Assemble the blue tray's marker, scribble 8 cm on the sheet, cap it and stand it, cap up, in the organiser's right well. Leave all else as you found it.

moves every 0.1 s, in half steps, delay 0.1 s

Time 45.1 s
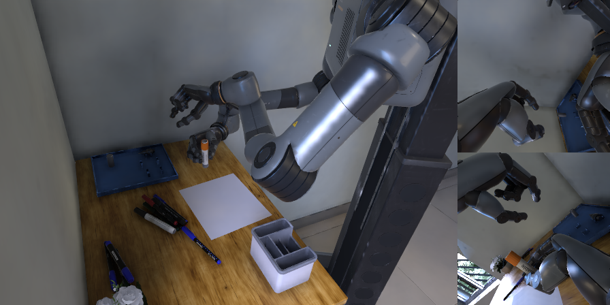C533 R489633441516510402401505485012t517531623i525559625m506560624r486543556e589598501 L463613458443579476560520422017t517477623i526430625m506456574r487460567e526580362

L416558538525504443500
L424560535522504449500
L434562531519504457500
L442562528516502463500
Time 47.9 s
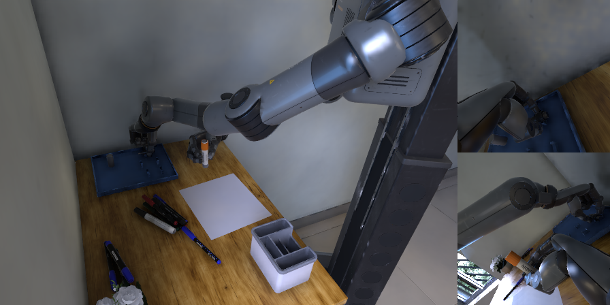C533 R489633441516510402401505485012t517531623i525559625m506560624r486543556e589598500 L440648471494600495563500423007t516472624i525439625m506456574r487460567e516571393

Lt501492498i499508497
Rt503517495i499489496m500496499 Lt501492498i499509497m500500497r500500497
Lt502493498m500500497r500500497
Lm500500497
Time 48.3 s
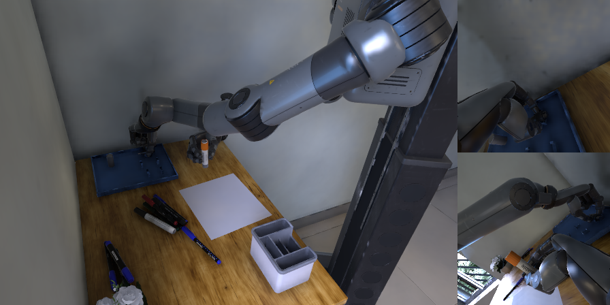C533 R489633441516510402401505485013t517531623i525559625m506560625r486543556e589598500 L440648471494600495563500423005t516469623i525439625m506456571r487460563e516571393

Lm500500497r500500497
Lm500500497
hold
Lm500500497r500499498
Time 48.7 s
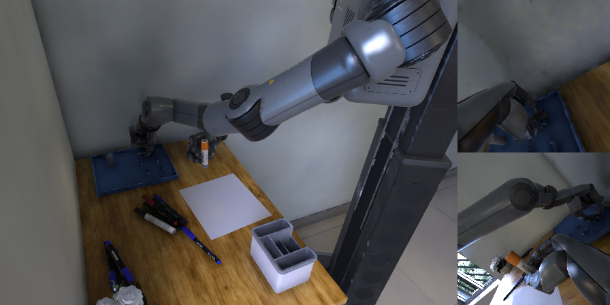C533 R489633441516510402401505485013t517531623i525559625m506561625r486543556e589598501 L440649471494600495563500423005t516469623i525439625m506456566r487460559e516571393

L501496499
L503482500499500501500
L506464497497500506500t502495499i500507497m500499498r500499498
L521440490493502518500t501498500i500504499m500499499r500499499
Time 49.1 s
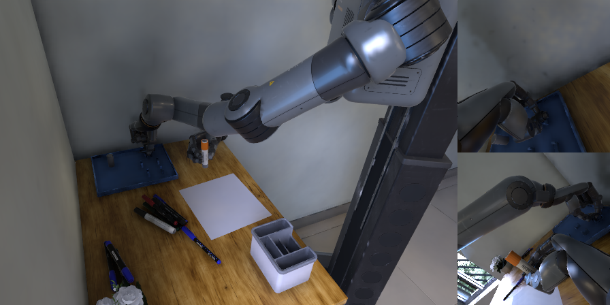C533 R489633441516509402401505485013t517531623i525559625m506561625r486543556e589598501 L441643470490599494563501422005t516470623i525440624m506456564r487458557e516572389

L539424480488504533500i500503499m500500501r500499500e513522415
Rm500494498 L553420474484504545500t501496499i500504499r500500501e524526415
L562428471482504553500t501494498e533528426
L569434466481504557500t501493498i499506498m500499500
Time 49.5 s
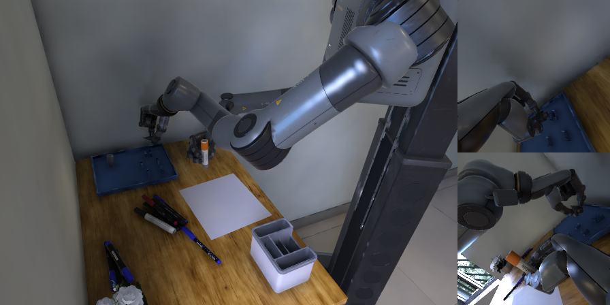C533 R489633441516510402401505485012t517531623i525559625m506560625r486543556e589598501 L450628465461591485559512420006t516470623i525440624m506456565r487458558e521577371

L572438464480504561500i499507497m500499499r500499499
L574444461480502561500t502492498i500508497
L576448459480502561500e532510453
L577452458481502563500t502491498i499509497m500500499e526504456
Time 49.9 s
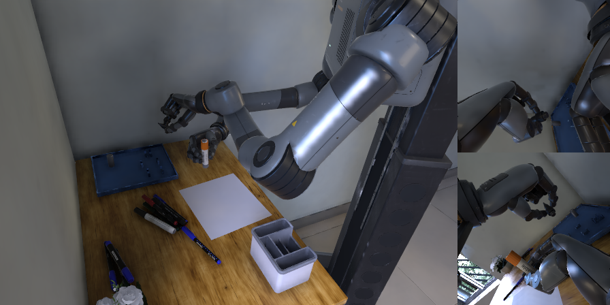C533 R489633441516510402401505485012t517531623i525559625m506560625r486543556e589598501 L465614456425562476548526416006t516470623i525440624m506455564r486457557e529582359

L577458458481500563500e523502461
L574474458484500557500e522502469
L570488459485500550500e521500473
L560502464489500540500e517502480
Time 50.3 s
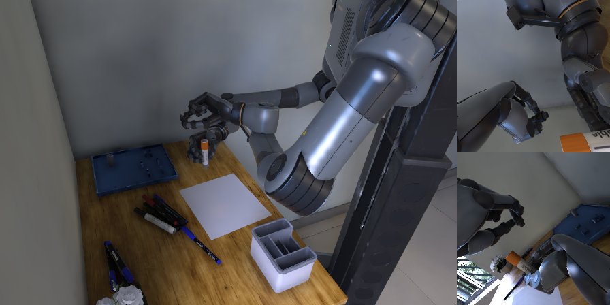C533 R489633441516510402401505485012t517531623i525559625m506560625r486543556e589597500 L481606446407523473534535413005t516470623i525441624m506455563r486457557e534582351

L548512468492500528500e514502486
L539516471492498523500e513504490
L536512477493498521500
L528508483496498516500
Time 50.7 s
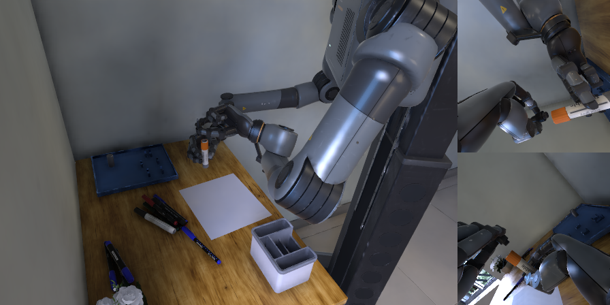C533 R489633441516510402401505485012t517531623i525559625m506560625r486543556e589598500 L491607439404502472527537411005t516470623i525441624m506455563r486457557e537582348

L518506487499498510500t502493499i499507498
L508504494499500504500t502496499i500504499
L501502499499500501500t502497500i500503500m500501502r500501501
Li500503499m500501503r500501502
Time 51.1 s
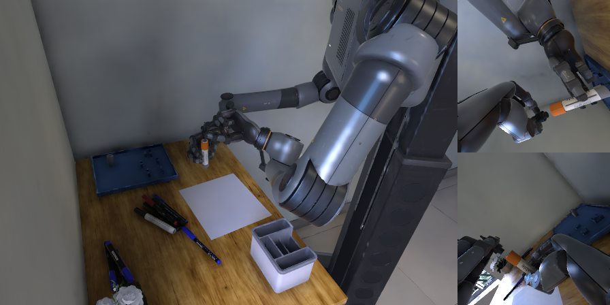C533 R489633441516510402401505485012t517531623i525559625m506560625r486543556e589598501 L492608438404498472526537411006t517471623i525440625m506456564r486457557e538583348

hold
Lt501495499i500505499m500500502r500501502
hold
hold
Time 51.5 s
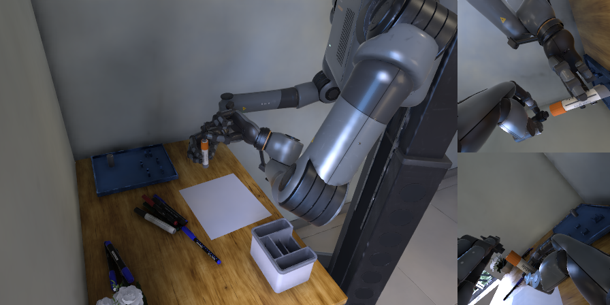C533 R489633441516510402401505485012t517531623i525559625m506560625r486543556e589598501 L492608438404498471526537411006t517471624i525440625m506456567r487459559e538583348

hold
L500502503496500499500
L500506506493500496500
L499508507491502494500
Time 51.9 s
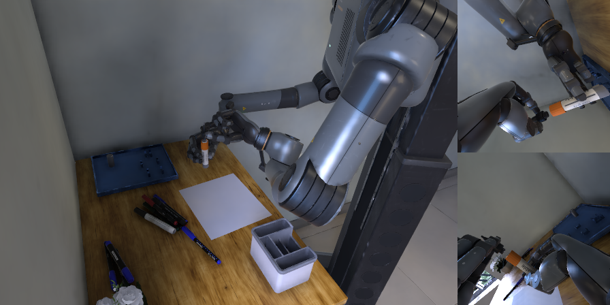C533 R489633441516510402401505485012t517531623i525559625m506560625r486543556e589598501 L492609439404499471526534410006t517471624i525440625m506456567r487459559e538583348

L499506507491502494500
hold
L500500500499500499500
hold
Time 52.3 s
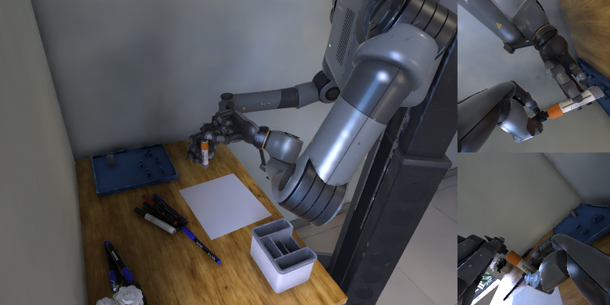C533 R489633441516510402401505485012t517531623i525559625m506560625r486543556e589598501 L492609440404500472526530408006t517471624i525440625m506456567r487459559e538583348

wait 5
L500502500
L500504500500500503500
Lt500495499m500500501
L500504500501500501500
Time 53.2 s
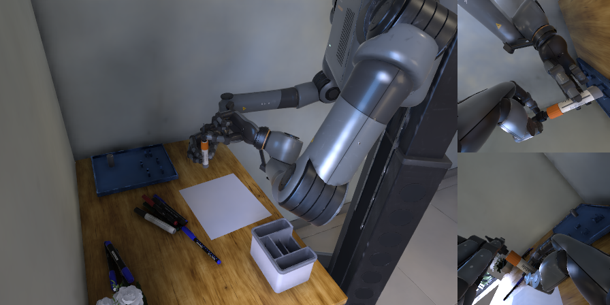C533 R489633441516510402401505485012t517531623i525559625m506560625r486543556e589598501 L492610440404499472526530408006t517471624i525440625m506456567r487459559e538583348

L501504501
L501506501
L500508500
L500508500
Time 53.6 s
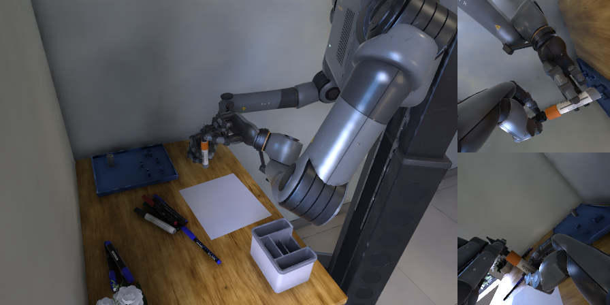C533 R489633441516510402401505485012t517531623i525559625m506560625r486543556e589598501 L492611440404499472526531408006t516470623i525440625m506456568r487459559e538583349

hold
L500504500
R500500500 L500500500t501494499i499507498m500500499 B500500500
hold
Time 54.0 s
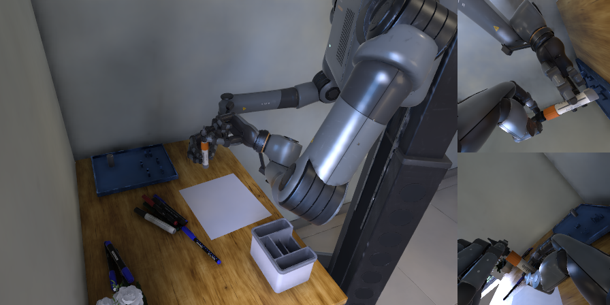C533 R489633441516510402401505485012t517531623i525559625m506560625r486543556e589598500 L492612440404499472526531408006t516470623i525440625m506456568r487459559e538583349

Lt501493499i499508498m500500498r500499499
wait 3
Lt501496499i500504499
Lt500499500i500501500
Lt500501500i500499500
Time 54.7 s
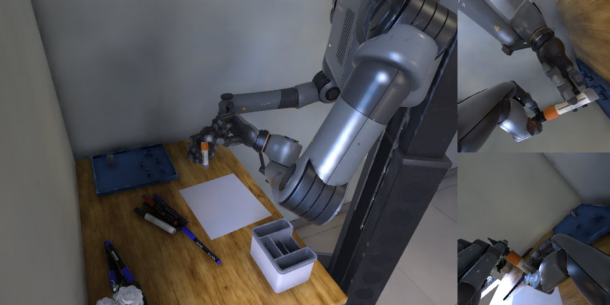C533 R489633441516510402401505485012t517531623i525559625m506560625r486543556e589598500 L492612440404499472526531408005t516470624i525440626m506456566r487458559e538583349

Lt500502500i500499500
Rt503516495i499490496m500494497 Lt500502500i500498500
Lt500503500i500497500
Lt501507499i501492499m500500503r500501503
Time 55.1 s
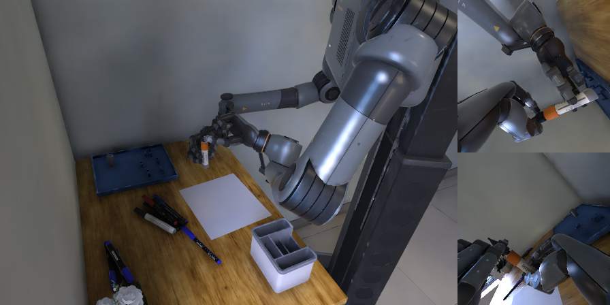C533 R489633441516510402401505485012t517531623i525559625m506560625r486543556e589598500 L492612440404499472526531408009t515472624i525438626m506456566r487458559e538583349

Li501491499m500500506r500501505
Lt501504500m500500506r500502506
Li500497500m500500505r500501505
Lm500500504
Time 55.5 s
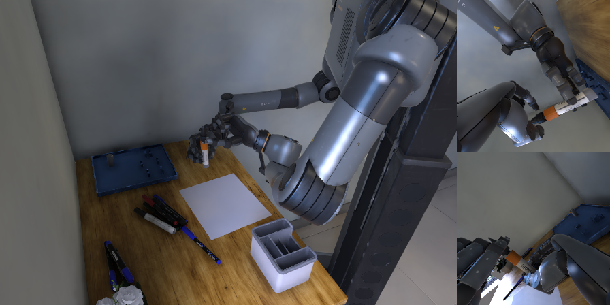C533 R489633441516510402401505485012t518531624i525559625m506559624r486543556e589598500 L492612440404499472526531408019t516478623i526429625m506456571r487459564e538583349

hold
Lr500500501
hold
L507498501
L520494505
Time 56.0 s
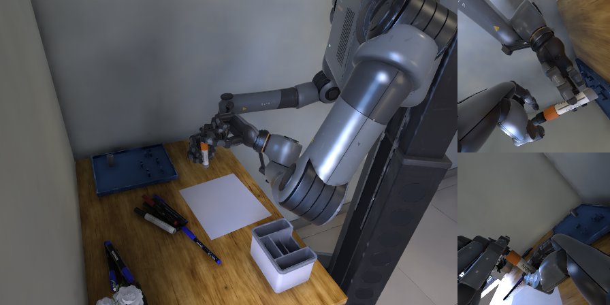C533 R489633441516510402401505485012t518531624i525559625m506559624r486543556e589598500 L493612440404499472526531408019t516478624i526429625m506456575r487460567e538584349

L531488508503496494500
L534482511507488482500
L524476510512480470500
L506470503519472460500
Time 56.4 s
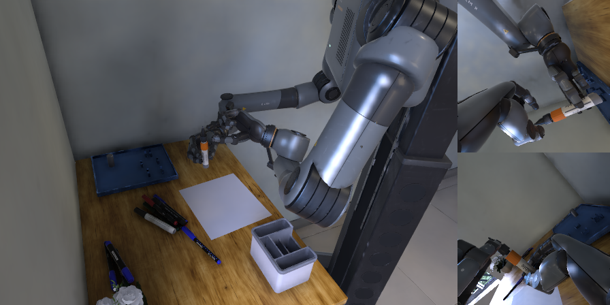C533 R489633441516510402401505485012t518531624i525559625m506559624r486543556e589598500 L499608442407513465538531413019t516478624i526429625m506456575r487460567e544587351

L489470497522468454500
L483470495526466453500e529524539
L483470495529466453500
Rt501517495 L482470493535464453500
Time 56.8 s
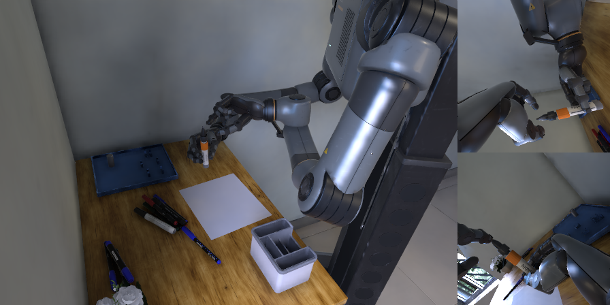C533 R489633441516510402401505485012t518531624i525559625m506559624r486543556e589598500 L496603440430551450568527432019t516478624i526429625m506456575r487460567e551593359

L482476493538464456500
L482484493539464460500
L483494492540464464500
L481502490542464468500
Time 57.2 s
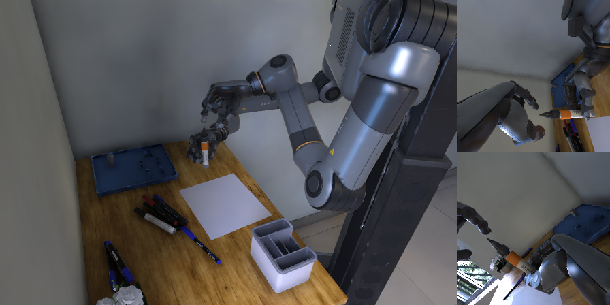C533 R489633441516510402401505485012t516531623i525559625m506560624r486543556e589598500 L494601439461580454588518457019t516478624i526429625m506456575r487460567e558597371

L483506489545464471500
L486510489548464474500
L487510490546466478500e532504528
L487510490546466481500e521502512
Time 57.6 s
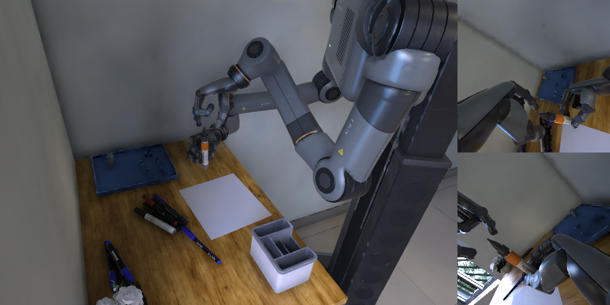C533 R489633441516510402401505485012t516531623i525559625m506560624r486543556e589598500 L491603438492597479599506487019t516478624i526429625m506456575r487460567e566598380

L489510489542468485500e507502493
L491508492532476490500e498500479
L494504494520486494500e494500480
L499500499507494498500e497500489
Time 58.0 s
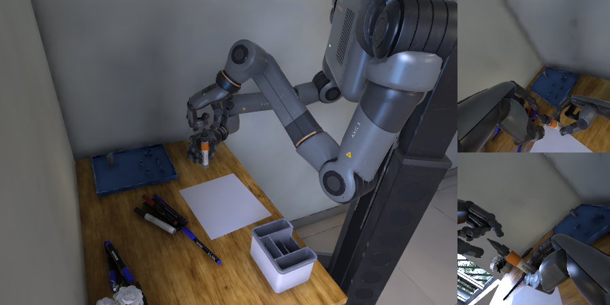C533 R489633441516510402401505485012t516531623i525559625m506560624r486543556e589598500 L489605437504600506600495508019t516478624i526429625m506456575r487460567e566598377

hold
hold
hold
L500500500500500500500
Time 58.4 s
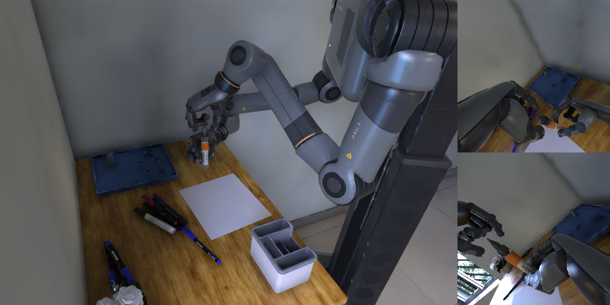C533 R489633441516510402401505485012t516531623i525559625m506560624r486543556e589598500 L489605437504600508599495510019t516478624i526429625m506456575r487460567e566598377

Rt503517494i499491497
hold
hold
L501508501501500501500t501497500i500502500e501500487
L503516503504500504500t501493499i500505499m500500499r500500499e501500476
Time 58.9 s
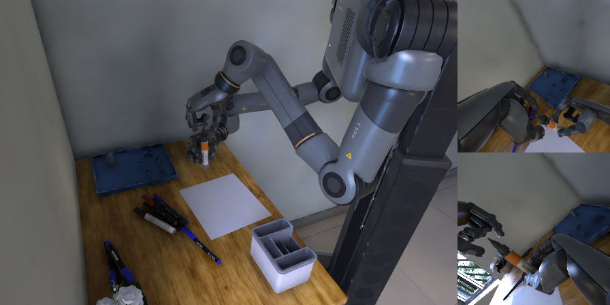C533 R489633441516510402401505485012t517531623i525559625m506560624r486543556e589598500 L490606437504600508599495510018t516478624i526430625m506456575r487460567e566598376

L503520503t500497500i500502500m500500501r500500501e500500475
L501518501t500497499i500503499m500501500r500501500e495498479
L500518503t500501500i500500501m500500501r500500501e491496480
L500516503t500498500i500502500e491498480
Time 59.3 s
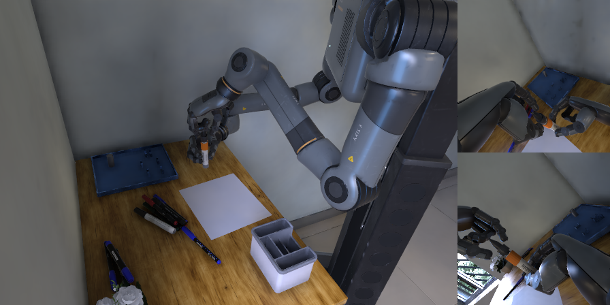C533 R489633441516510402401505485012t517531623i525559625m506560624r486543556e589598500 L490609438502599510599497510012t517474623i525433624m506456575r487460567e565598371

L500510500t500497500i500503500
L500506500t500496500i500505500
Lt500496500i500505500
Lt500497500i500504500
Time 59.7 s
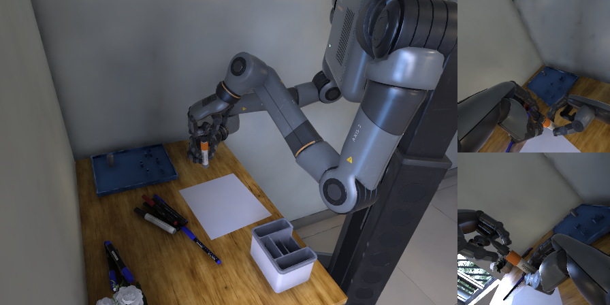C533 R489633441516510402401505485012t517531623i525559625m506560624r486543556e589598500 L490612438503599510599496510008t517471623i525436625m506456575r487460567e564598369

Lt500497500i500501500
L500500500500504500500t500498499i500503499m500500499r500500499
L500498500500522503500t500495499i499507498m500500497r500500497
L500498500500544506500t501493498i499510497
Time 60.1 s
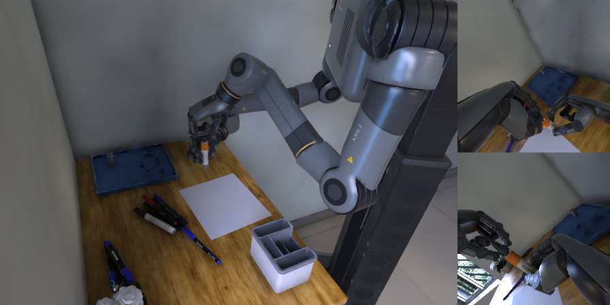C533 R489633441516510402401505485012t517531623i525559625m506560624r486543556e589598500 L490612438503600510600497506006t517469623i525438625m506456575r487460567e564598367

L497500500502570507500t501492498m500500497r500500497
L497500500503590508500t501491498i499509497m500500497r500500497e470470410
L496498501503598508500m500500497r500500497
L497498503503598508500m500500497r500500497
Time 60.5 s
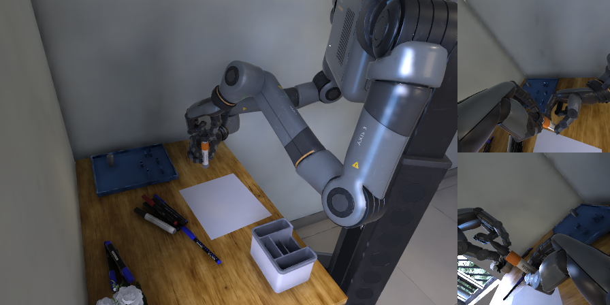C533 R489633441516510402401505485012t517531623i525559625m506560624r486543556e589598500 L490612438502600509588502452005t517469623i525439625m506456571r487460563e558592350

L497496503503598508500m500500497r500500497
L497496503504598507500
L499498504504598507500m500500497r500499497
L499496504504598507500e421448493
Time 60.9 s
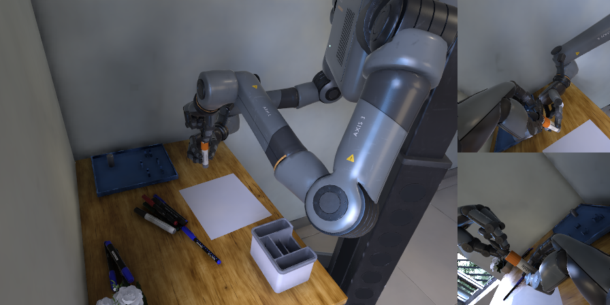C533 R489633441516510402401505485012t517531623i525559625m506560624r486543556e589598500 L489612439502600508532507406005t516469623i525439625m506456567r487460559e542579338

L499496504503600508500m500500497
L500496506503600508500r500499499
L501498504504598507500
L501498504504598507500
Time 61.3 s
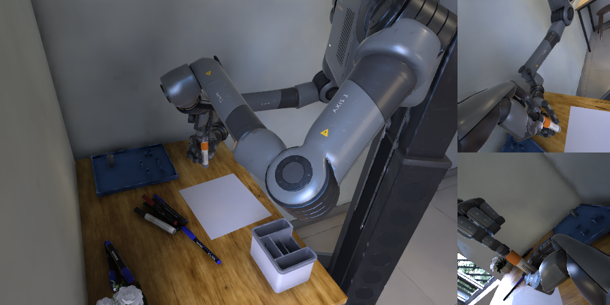C533 R489633441516510402401505485012t517531623i525559625m506560624r486543556e589598500 L489612439502600509451509413005t516469623i525439625m506456564r487458557e525571344

L503496503502600507500
L504496504500600508500
L504498504502598510500
L504498504500596508500t501493498i499506498m500499499r500499499e447454563
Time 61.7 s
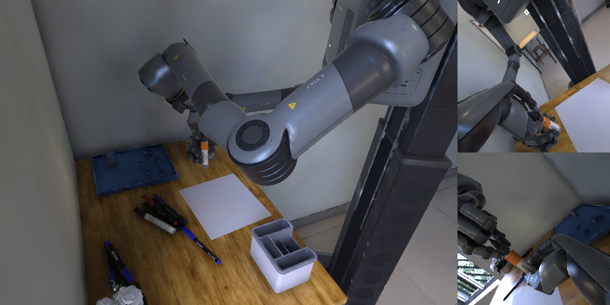C533 R489633441516510402401505485012t517531623i525559625m506560624r486543556e589598500 L490612440502600510408506461005t516469623i525439625m506456564r487458557e513565358

L503496503500580506500t501498499i500502499m500499500r500499500e448438547
L501496501500560506500t500501500i500499500m500501500r500501500e459442533
L503498500500532503500t500501500i500499500m500501501r500501501
L501498499499510501500t499502500i500498500
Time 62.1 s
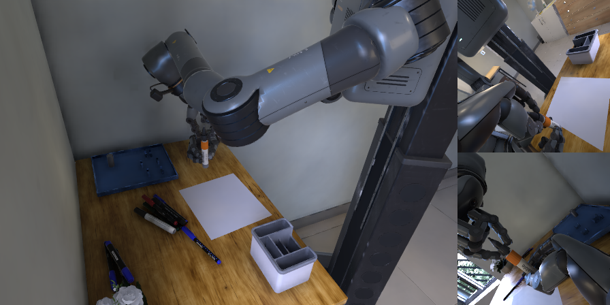C533 R489633441516509402401505485012t517531623i525559625m506560624r486543556e589598500 L490612440503600509401501514007t517470623i525438625m506456564r487458557e505554366

Lt499502500i500498500
Lt500504500i501496500m500500501r500500501
Li500496500m500500505r500501505
Lm500501507r500501505
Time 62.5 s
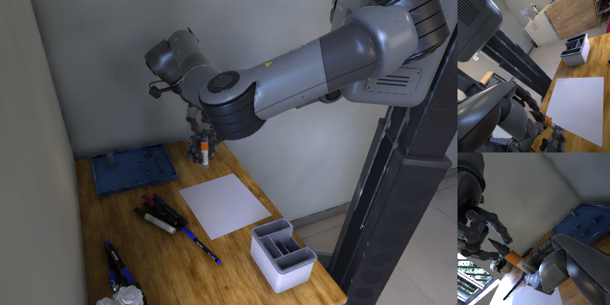C533 R489633441516510402401505485012t517531623i525559625m506560624r486543556e589598500 L490612440502600509401501515011t516473624i525435625m506456565r487458558e505554366

Lm500501507r500501506
Lm500500505r500501505
L500500500500496500500m500499503
L500500500500478497500m500499502r500500502
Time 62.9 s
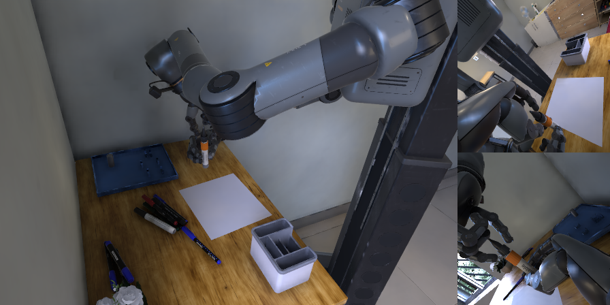C533 R489633441516510402401505485012t517531623i525559625m506560624r486543556e589598500 L490612440502600509401501515013t516475623i525433625m506457573r487460565e505554366

L497500500500456494500e509504470
L496500499498430493500
L497500497498412490500
L499500496498404490500
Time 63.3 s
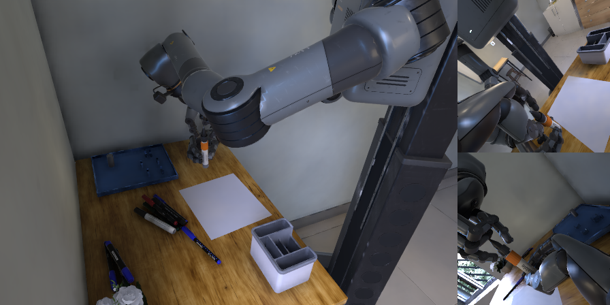C533 R489633441516510402401505485012t517531623i525559625m506560624r486543556e589598500 L490612440503600509406506466014t516475623i525433625m506456574r487460566e509557356

L497500497498402490500
L497500497498402490500e551508421
L497500497500402492500
L500500497498402493500
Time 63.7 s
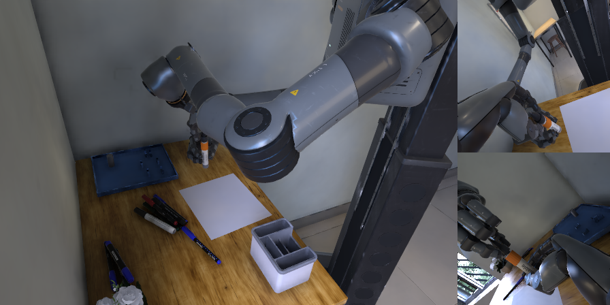C533 R489633441516510402401505485012t517531623i525559625m506560624r486543556e589597500 L489612439503600508447509416014t516475623i525433625m506456574r487460566e519559340

L501500496500402492500
L501500496500402492500
Rt503516495m500493497 L503500497498402490500e568548479
L504500499498402493500
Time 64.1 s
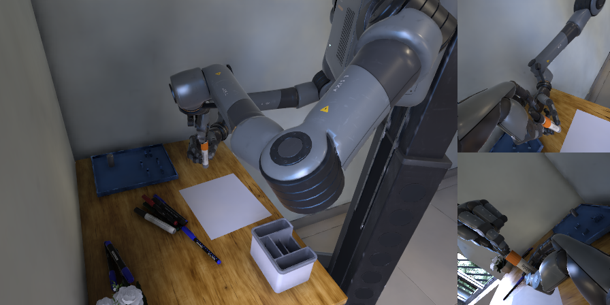C533 R489633441516510402401505485012t517531623i525559625m506560624r486543556e589597500 L489612438504600509518508402014t516475623i525433625m506456574r487460566e532564331

L504500499498402493500
L501500499498402493500
L501500499497400492500
L503500500496400493500
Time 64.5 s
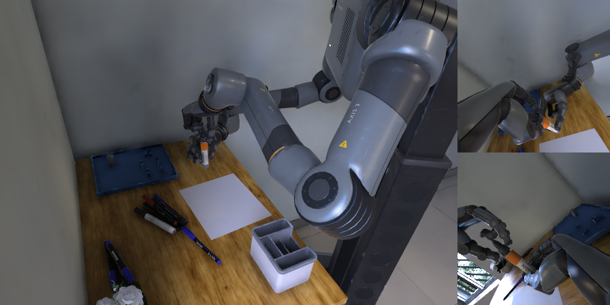C533 R489633441516510402401505485012t518531623i525559625m506560624r486543556e589597500 L489612438504599510580503440014t517475623i525433625m506456574r487460566e546582339

L503500500496404493500t500497500i500502500
L504500499496420493500t500495500i499504500
L504500499496440496500
L501500499497468497500t500496500i499505500
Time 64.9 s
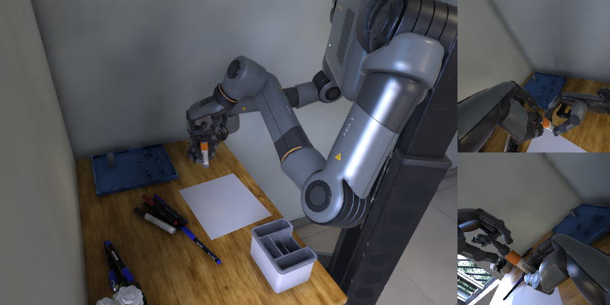C533 R489633441516510402401505485012t518531623i525559625m506560624r486543556e589597500 L490612438503599510600497500009t517472624i525435625m506456574r487460566e551592356

L500500500499490499500t500496500i499505500
Lt500496500i499505500
L500500500499504501500t501499499i500502499
L500500500500522503500t501495499i500505498m500500499r500500499
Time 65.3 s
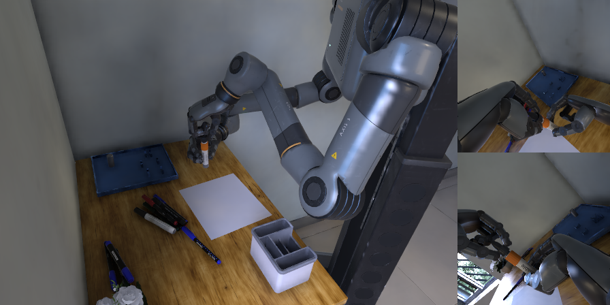C533 R489633441516510402401505485012t518531623i525559625m506559624r486543556e589597500 L490612438503599510600496509005t516469624i525438625m506456574r487460566e551592358

L499500501501546504500t501492498i499508497m500500497r500500497e489480448
L499500501502570507500
L497498500503588508500i499509497m500500497r500500497
L497498500503598508500t501491497i499509497m500500497r500500497e468432413
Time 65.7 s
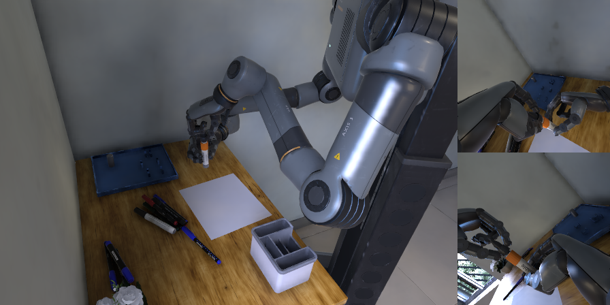C533 R489633441516510402401505485012t518531623i525559625m506559624r486543556e589598500 L489612438503600509592501461004t516468623i525439625m506456571r487460563e548585344

L497498503504600510500m500500497
Rt501516495 L499498504504598510500m500500497r500500497
L497498503503598508500
L497496503504598507500t502492498m500500497r500499497
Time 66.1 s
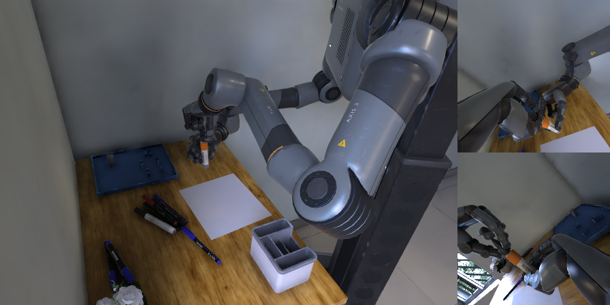C533 R489633441516510402401505485012t517531623i525559625m506559624r486543556e589598500 L489612439502600508549506413004t516468623i525439625m506456568r487460560e535568331

L497496503504598507500e428432505
L499496504504598507500
L500496506504598507500m500499498r500499498
L500496506503600508500
